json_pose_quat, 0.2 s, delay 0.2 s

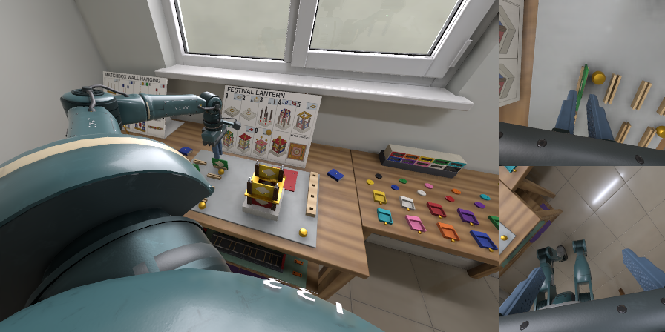R 361 -208 382, 0 0 -100, 0 -100 0, 110. L 367 570 87, 1 -1 -100, -86 -51 0, 16. Base. Head 48 42. Camera 85 63 529, 49 56 -67, 75 -66 0
{"right": {"position": [0.361, -0.208, 0.382], "rotation": [0.000, -1.000, 0.000, 0.000], "gripper": 0.110}, "left": {"position": [0.367, 0.570, 0.087], "rotation": [0.002, 0.868, -0.496, 0.004], "gripper": 0.016}, "base": [0.000, 0.000, 0.000], "head": [0.845, 0.732]}

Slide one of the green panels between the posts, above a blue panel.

{"left": {"position": [0.368, 0.569, 0.078], "rotation": [0.001, 0.866, -0.500, 0.000]}}
